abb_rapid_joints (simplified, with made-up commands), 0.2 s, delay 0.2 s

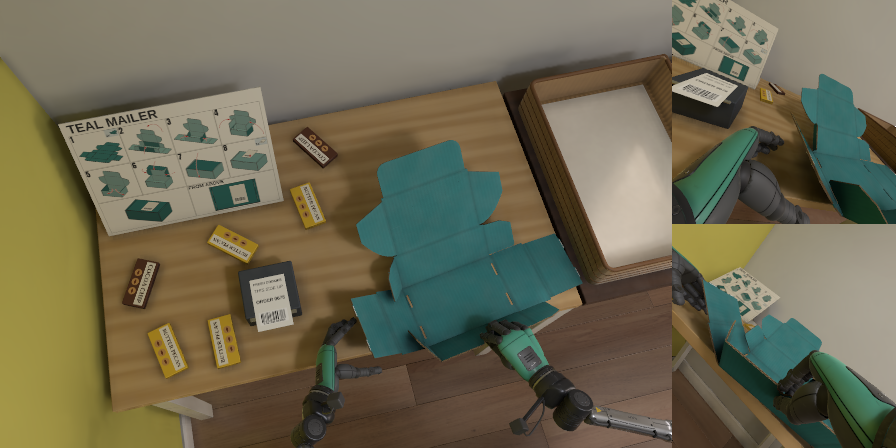R joints 45 24 -72 113 -15 -54 62, 481 108 855, 48 28 -83, 72 41 56, 0, tips 16 40 124, 22 52 126, 4 51 123, -13 47 122, -28 49 109. L joints -33 63 22 105 131 -21 0, 476 375 856, 37 -80 -46, -90 -43 2, 96, tips 15 10 123, 21 -104 125, 4 -104 125, -12 -105 122, -28 -102 104. Torso joints 226. Base. Camera 252 442 2121, 37 -2 -93, -5 -100 0
T_ROB_R: MoveAbsJ [44.9,24.4,-72.0,113.2,-15.0,-54.2,62.1], v10, fine, tool0;
T_ROB_R: g_MoveTo 0.0;
T_ROB_R: Set_thumb [15.6,39.6,124.3];
T_ROB_R: Set_index [21.6,52.3,126.3];
T_ROB_R: Set_middle [4.0,50.8,123.4];
T_ROB_R: Set_ring [-12.5,47.4,121.9];
T_ROB_R: Set_little [-27.8,49.2,109.5];
T_ROB_L: MoveAbsJ [-32.8,63.2,21.9,104.7,131.0,-21.0,-0.4], v10, fine, tool0;
T_ROB_L: g_MoveTo 96.0;
T_ROB_L: Set_thumb [15.0,10.2,123.4];
T_ROB_L: Set_index [21.0,-104.2,124.7];
T_ROB_L: Set_middle [4.0,-104.1,125.3];
T_ROB_L: Set_ring [-12.4,-105.2,121.9];
T_ROB_L: Set_little [-27.8,-101.8,103.7];
Set_torso [226.4];
Set_base [0.0,0.0,0.0];

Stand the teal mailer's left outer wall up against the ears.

T_ROB_R: MoveAbsJ [45.4,24.3,-72.0,113.2,-13.8,-54.8,61.5], v10, fine, tool0;
T_ROB_R: Set_thumb [17.8,71.6,108.3];
T_ROB_R: Set_index [18.7,29.9,115.4];
T_ROB_R: Set_middle [4.4,46.5,121.1];
T_ROB_R: Set_ring [-11.7,41.6,119.5];
T_ROB_L: MoveAbsJ [-24.4,70.8,9.2,105.0,133.7,-13.2,1.1], v300, fine, tool0;
T_ROB_L: Set_thumb [15.1,10.3,123.4];
T_ROB_L: Set_index [20.9,-103.8,125.3];
T_ROB_L: Set_middle [4.0,-104.3,125.3];
T_ROB_L: Set_ring [-12.4,-105.4,121.9];
T_ROB_L: Set_little [-28.1,-103.1,102.8];
